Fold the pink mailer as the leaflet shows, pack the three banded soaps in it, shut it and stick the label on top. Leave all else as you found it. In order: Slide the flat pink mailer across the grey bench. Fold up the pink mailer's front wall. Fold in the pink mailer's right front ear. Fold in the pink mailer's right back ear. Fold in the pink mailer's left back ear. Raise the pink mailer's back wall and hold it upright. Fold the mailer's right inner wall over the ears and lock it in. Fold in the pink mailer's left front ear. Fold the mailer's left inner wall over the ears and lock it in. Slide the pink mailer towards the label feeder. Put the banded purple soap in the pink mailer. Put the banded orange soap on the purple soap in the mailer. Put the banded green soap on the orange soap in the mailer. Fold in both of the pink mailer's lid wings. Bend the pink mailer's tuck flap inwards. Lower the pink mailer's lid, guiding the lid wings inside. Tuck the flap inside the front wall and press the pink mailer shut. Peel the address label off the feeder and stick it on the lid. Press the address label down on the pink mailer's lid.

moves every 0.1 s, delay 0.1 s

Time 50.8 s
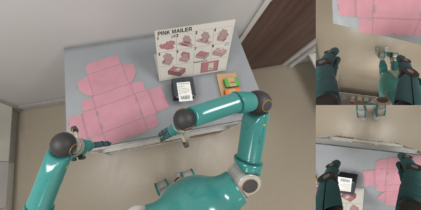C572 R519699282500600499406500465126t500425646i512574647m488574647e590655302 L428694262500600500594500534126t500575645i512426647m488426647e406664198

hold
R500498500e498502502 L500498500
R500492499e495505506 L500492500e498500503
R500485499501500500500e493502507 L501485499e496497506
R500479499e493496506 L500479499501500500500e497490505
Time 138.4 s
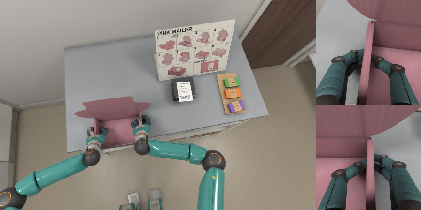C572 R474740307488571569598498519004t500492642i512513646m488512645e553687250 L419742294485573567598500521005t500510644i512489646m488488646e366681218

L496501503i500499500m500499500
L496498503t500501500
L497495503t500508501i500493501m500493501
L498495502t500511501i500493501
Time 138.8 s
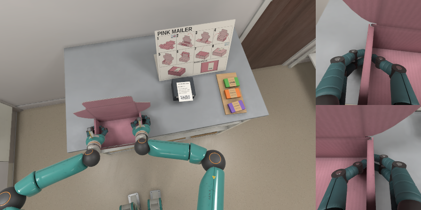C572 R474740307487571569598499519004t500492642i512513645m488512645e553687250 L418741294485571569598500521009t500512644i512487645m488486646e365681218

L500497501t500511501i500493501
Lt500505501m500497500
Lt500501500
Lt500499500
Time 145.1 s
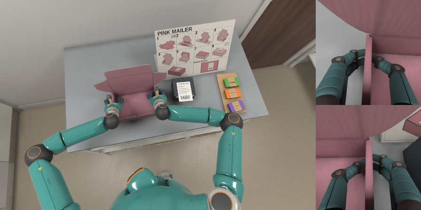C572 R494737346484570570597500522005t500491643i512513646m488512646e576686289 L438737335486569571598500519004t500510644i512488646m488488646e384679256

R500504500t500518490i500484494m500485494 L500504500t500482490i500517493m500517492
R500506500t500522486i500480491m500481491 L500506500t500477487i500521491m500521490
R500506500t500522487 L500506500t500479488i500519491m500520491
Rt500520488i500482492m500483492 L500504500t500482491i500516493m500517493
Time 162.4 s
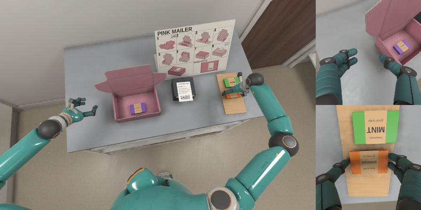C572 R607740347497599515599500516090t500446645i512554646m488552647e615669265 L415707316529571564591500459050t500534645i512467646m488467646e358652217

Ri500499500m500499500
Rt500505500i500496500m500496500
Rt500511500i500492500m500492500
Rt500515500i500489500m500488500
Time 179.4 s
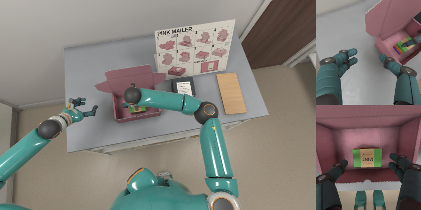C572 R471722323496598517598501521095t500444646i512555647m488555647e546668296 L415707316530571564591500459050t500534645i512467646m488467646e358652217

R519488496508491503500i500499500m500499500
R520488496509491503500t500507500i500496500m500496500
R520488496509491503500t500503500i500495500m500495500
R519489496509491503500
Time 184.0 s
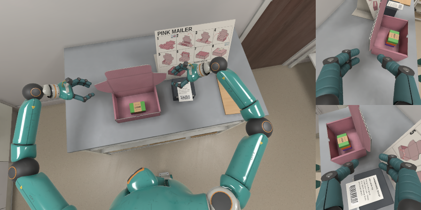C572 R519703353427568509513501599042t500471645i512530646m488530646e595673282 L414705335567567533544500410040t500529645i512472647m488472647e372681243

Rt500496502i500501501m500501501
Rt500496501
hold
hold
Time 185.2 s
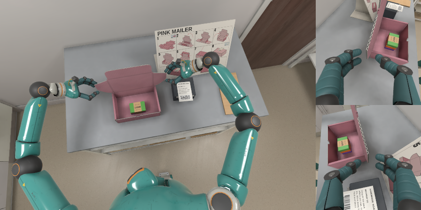C572 R510704355426567505506500600028t500477644i512522646m488522646e587674287 L421705337567567533544500410027t500522644i512479646m488478646e375681246

R488500498500501500500t500499503i500499502m500499502 L510500503t500499500i500502500m500501500
Rt500502501i500497501m500497501 L505500502t500487496i500510497m500510497
R499500500t500501500i500499500m500499500 Lt500500501i500501500m500501500
Rt500509497i500492498m500492498 Lt500492498i500507498m500507498
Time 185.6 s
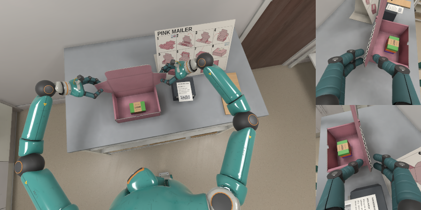C572 R505704355426567505507500600021t500480645i512518647m488518647e586674288 L426705339567567533544500410015t500516643i512484645m488483645e376681248

Rt500502500i500498500m500498500 Lt500505503i500497502m500497502
Rt500506498i500495498m500495498 Lt500495498i500504499m500504499
Rt500499502i500499501m500499501 Lt500489496i500508498m500508498
Rt500503499i500497499m500497499 Lt500481491i500515494m500515494
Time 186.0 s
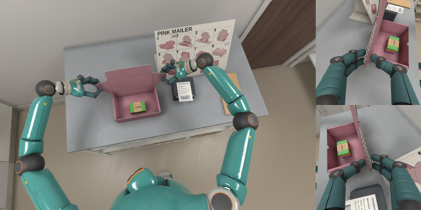C572 R505704355426567505507500600012t500485644i512514646m488514646e586674288 L426705339567567533544500410010t500513644i512487645m488486645e376681248

Rt500510496i500492497m500492497 Lm500513495
Rt500503500i500498500m500498500 Lt500492497i500506498m500510497
Rt500507498i500495499m500495499
Rt500514493i500490496m500488495 Lt500485492i500512495m500515493
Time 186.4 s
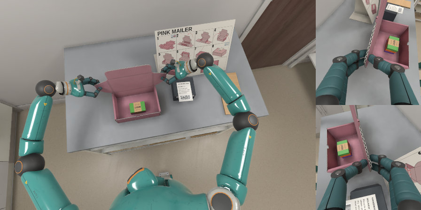C572 R505704355426567505507500600002t500491643i512509644m488510645e586674288 L426705339567567533544500410000t500507642i512493644m488490644e376682248

Rt500521487i500483492m500481491 Lt500482490i500514494m500517492
Ri500486493 Lt500481489i500514493m500518491
R500500500500501500500t500520489i500485493m500481491 L500500499500499500500t500480488i500516492m500519491
R501500496500505500500t500520489m500481491e512496494 L501500496500495500500
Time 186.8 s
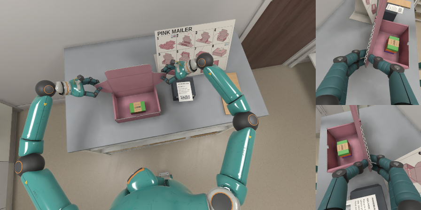C572 R504704355426567505507500600000t500493642i512506644m488509645e586674288 L426705339567567533544500410000t500506642i512493644m488491645e376681248

R501500490501511500500 L503501491500489501500
R499500484501518500500 L507501486500482501500
R497500480500522500500 L510501483499478500500
R493500479500524500500 L514501484499477499500
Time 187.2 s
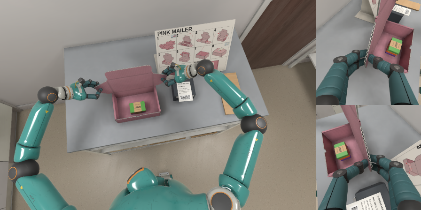C572 R505704351428567518524499597000t500494642i512506644m488509645e594672283 L427705336560567544558501418000t500506642i512493644m488490645e370682241

R489499481500524501500m500479490 L517501486500477499500
R485499482500523501500e503492498 L520501489500477500500
R483499484500523501500e494503504 L522501492499477500500e505501507
R483499488500519501500t500517490i500485493m500485492 L521502495499481499500t500483490i500517492m500516492
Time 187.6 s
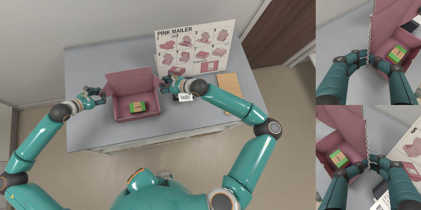C572 R502704343439568542557499582000t500494643i512508644m488507645e601666279 L432705329541567562583501444000t500506642i512492644m488492644e365678234

R485499491501513501500t500514492i500488495m500489495 L518503496500486499500t500485492i500516493m500513494
R488500492501507501500t500507497i500493498m500495498 L514503496500492500500t500492496i500508497m500506498
R491501493t500500499i500499500m500501500 L512504496t500500499i500501500m500499500
R492501493500500500500t500499500i500500499m500502501 L511505497t500501499i500499500m500497500
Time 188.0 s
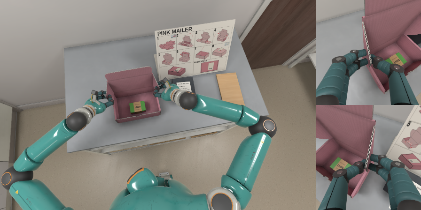C572 R497704339449567555573500568000t500492643i512510645m488506644e598668281 L438705327526566570594500465000t500507643i512490645m488493644e368680237

R492502493t500501499i500498500m500501500 L510505497t500499499i500502500m500499500
R492503495t500501499i500498499m500501500 L509505497t500499499i500502500m500498500
R492503495m500501500 L509505497t500500499m500498500
R492503495500498499500t500492500i500504500m500510501 L510504498499502500500t500508500i500497499m500491501
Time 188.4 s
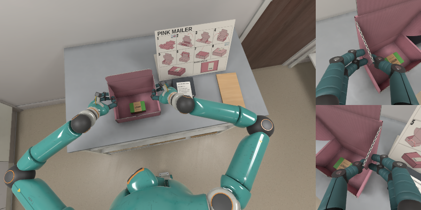C572 R495705336449566555574500567004t500490644i512514646m488507645e596669282 L441706325526566570594500465004t500509643i512485646m488492644e369682239

R491502496500497499500t500492501i500501500m500508502 L510503499499503500500t500509502i500500499m500493502
R490501497499497500500t500486501i500506500m500513502 L511502500500504500500t500516502i500495499m500488502
R491501498499497500500t500492501i500502500m500506501 L511500501500504500500t500508502i500499500m500495501
R491500498500496499500t500491500i500507499m500510500 L510500502500503500500t500509501i500494500m500490501
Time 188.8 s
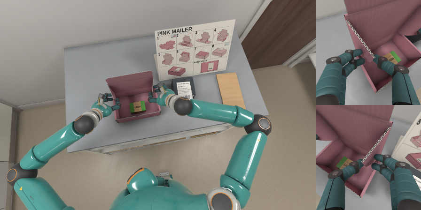C572 R492706334448567554572501569020t500481645i512522647m488516646e595670283 L445707324528566569593500462021t500519644i512478646m488484646e370683240

R491500498500496499500t500498500i500501499m500504500 L509500502500503500500t500502500i500499499m500495500
R490500498500496500500t500494500i500506499m500509500 L509500502500504501500t500506500i500495499m500491500
R491501499500496500500t500498500i500501499m500504500 L509500502500504501500t500502500i500500499m500497500
R493501499500497500500t500494500i500503499m500507500 L508500502500504500500t500505500i500498499m500494500
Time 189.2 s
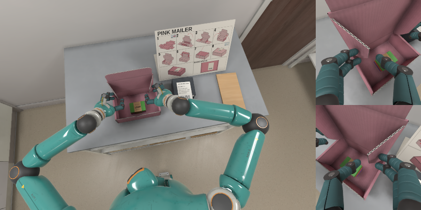C572 R488706332446567551569500573036t500474645i512531647m488523646e593671284 L449707324531567568591501458037t500526645i512469647m488475646e372683242

R494501499500497500500t500497500i500499499m500504500 L506500502i500501499m500497500
R498500500t500496500i500500499m500505500 L501500500500503500500t500505500i500500499m500495500
R505500500500498500500t500497500i500498500 L496500498
R511500500500497500500t500495500i500501500m500505500 L489500496500503500500t500505500i500499500m500495500
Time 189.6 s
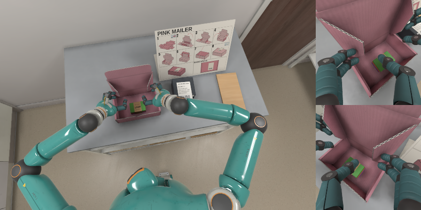C572 R486706332444567549566500575047t500469645i512536646m488530646e592671285 L451707324534567567589500454046t500531645i512465646m488470646e372683242

R517500500500496499500t500497500i500499500m500503500 L484500494500504500500t500502500i500500501m500497500
R523500504499494499500t500495500i500502500m500505500 L476499494499506500500t500504500i500497500m500495500
R528498509498491498500t500498500m500502500 L469496497498509501500t500502500i500498500m500498500
R532491511497491496500t500497500i500503501m500503500 L465489497495509503500t500504500i500497500m500497500
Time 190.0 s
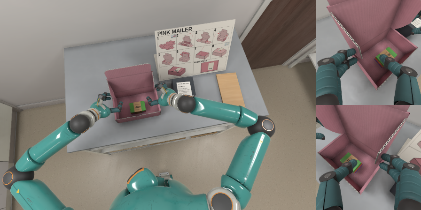C572 R493705332441567545561500579053t500465645i512537646m488534646e598669280 L444707322538567564586500449053t500535645i512464646m488466646e367681236

R534483510496493493500i500500501m500502500 L464480494493508505500t500502500i500500501
R532477506494497493500 L468477492490503504500t500502500m500498500
R527475502493503494500i500499500m500501500 L473480491487496501500
R516473499492514498500i500498500 L482485492485485495500
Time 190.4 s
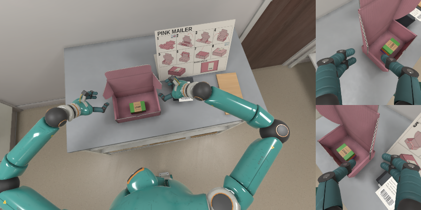C572 R506700336442573536553500585058t500463645i512538647m488536646e605661275 L430701320540574555580500440058t500538645i512462646m488464646e362671230

R504471496491527503500t500501500i500499500m500499500e497478499 L491489492483473490500
R495470493491535506500t500503500i500498500m500498500e492478503 L497493493481466487500
R490469492491539508500t500508499i500494499m500494499e485480508 L499493493481464486500
R485471494491541508500t500502500i500498500m500498500e474481516 L500495493481464486500
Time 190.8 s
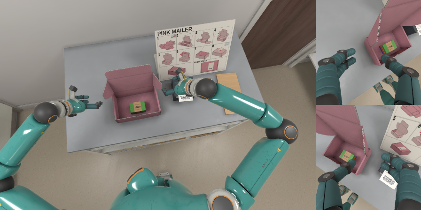C572 R511686334454578543579513560057t500463645i512537647m488536646e604652275 L423694316532583545594476476058t500538645i512463647m488463646e363665231

R480470498491542506500t500509499i500492499m500493499 L500494493481463486500
R473472503490543504500t500500501i500499500m500500501 L500496494482466487500
R466472507489543502500t500504500i500496500m500496500 L499495496487474490500
R464475509489542501500t500498501i500500501m500500501 L499498497491484493500
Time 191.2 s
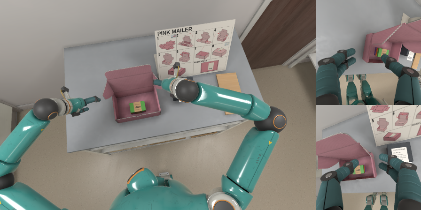C572 R503673333478582553597526500044t500470645i512531646m488531646e587643284 L423692313527589537584459536058t500538645i512463647m488463646e364662234

R466478509490538500500e425474508 L500499499496493497500
R469481509490535501500t500500501e431472497
R471484511490533506500i500499500m500499500e440482493
R472488515490531512500t500503500i500497500m500497500
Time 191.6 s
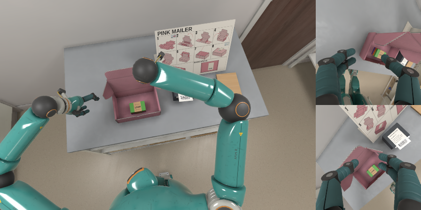C572 R489664337506591541579521442045t500469646i512531647m488531647e554631289 L423692312527590534575458551058t500538645i512463647m488463646e365661235

R474498520489529520500t500505499i500496499m500496499
R475503523489528527500t500502500i500498500m500498500
R481505521491523526500t500504499i500497499m500498499
R487504515494516520500t500508498i500494499m500494499
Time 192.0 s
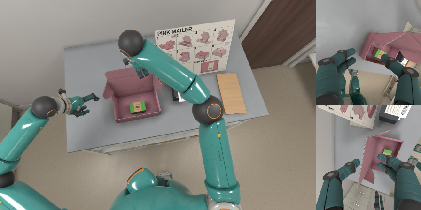C572 R476662345494597523538524411039t500473645i512528646m488528646e535632288 L423692312527590534575458551058t500538645i512463647m488463646e365661235

R492502508497509511500t500499500i500498500m500498500
R497500503500503504500t500498501
Ri500502501
hold
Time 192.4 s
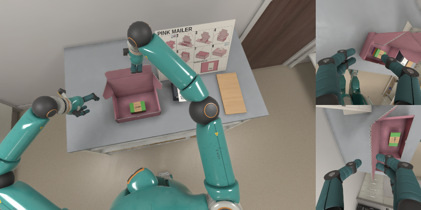C572 R472663349479596520518524405034t500474645i512525646m488525646e534635289 L423691312527590534575458551058t500538645i512463647m488463646e365661235

R500501501500500500500t500499500
hold
R500501500t500501500i500499500m500499500
R500505500
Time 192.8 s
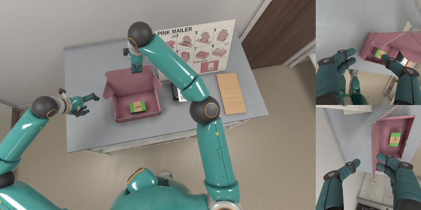C572 R472663349478596520518524405036t500473646i512526647m488526646e535635289 L423692312527590534575458551058t500538645i512463647m488463646e365661235

R500510500499500500500t500502499
R500514500498499500500t500509497i500493498m500494498
R500516500t500505500i500495500m500496500
R500518500499499500500
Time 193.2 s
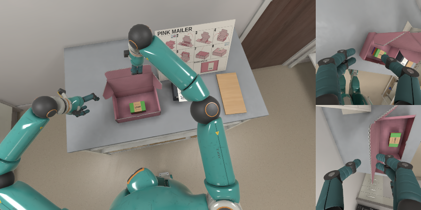C572 R472667349478596519519523404032t500475645i512525646m488524646e536637290 L423692312527590534575458551058t500538645i512463647m488463646e365661235

R500516500t500503500i500496500m500497500
R500512500499500500500t500500501i500499501m500500501
R500508500t500504500i500495500m500496500
Rm500497501
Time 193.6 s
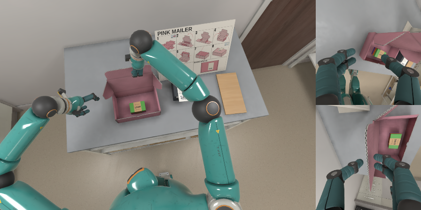C572 R472673349478596517519522404023t500480645i512519646m488520646e538640291 L423692312527590534575458551058t500538645i512463647m488463646e365661235

Rm500496500
Rt500504499i500496499m500497499
R500500500t500501500i500499500m500498500
Rt500504499i500496499m500496499
Rt500500501i500499501m500500501
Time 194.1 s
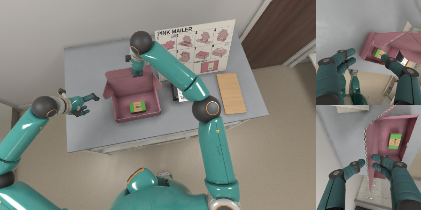C572 R472674349478596517519521404014t500484645i512515646m488516646e538641292 L423691312527590534575458551058t500538645i512463647m488463646e365661235

Rt500503499i500497499m500498499
Rt500512495i500491497m500491497
Rt500501500i500499500m500499500
Rt500505498i500496499m500496499
Rt500511495i500489496m500491497
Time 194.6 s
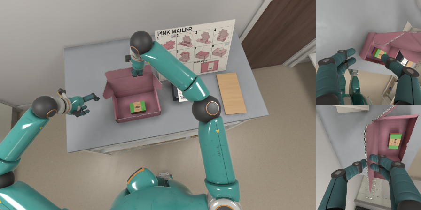C572 R472674349478596517519521404002t500491643i512510645m488510645e538641292 L423692312527590534575458551058t500538645i512463647m488463646e365661235

Rt500522488i500481491m500483492
Rt500519489i500483491m500486493
Ri500483491
Rt500519489i500482491m500486493
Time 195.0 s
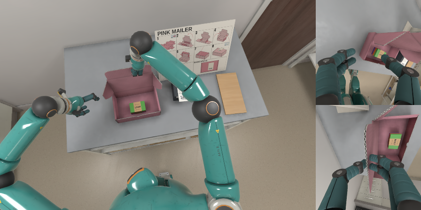C572 R472675349478596517519521404000t500493642i512509645m488508644e538641292 L423692312527590534575458551058t500538645i512463647m488463646e365661235

R500499499t500520488i500481491m500485493
R501500496503499501500t500521488
R503501492507499503500
R504502487512499505500
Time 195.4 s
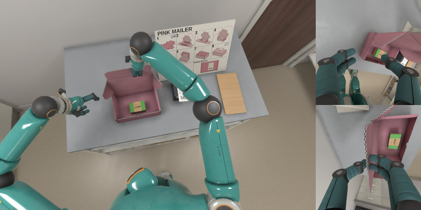C572 R472675348478596518520523405000t500493642i512508645m488508644e540641292 L423692312527590534575458551058t500538645i512463647m488463646e365661235

R505504484516499507500 L500500500
R505507485520498509500
R504510487523497510500
R504515488525495511500
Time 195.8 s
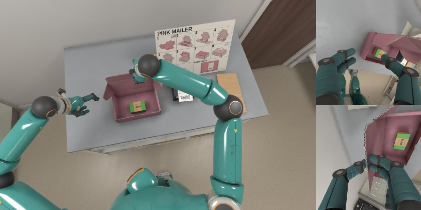C572 R473675343470588536518543411000t500493643i512508645m488507644e559643293 L423691312528590534575458551058t500538645i512463647m488463646e365661235

R504520488525494512500
R503523490522494510500
R502525492519495507500
R501523494515496506500
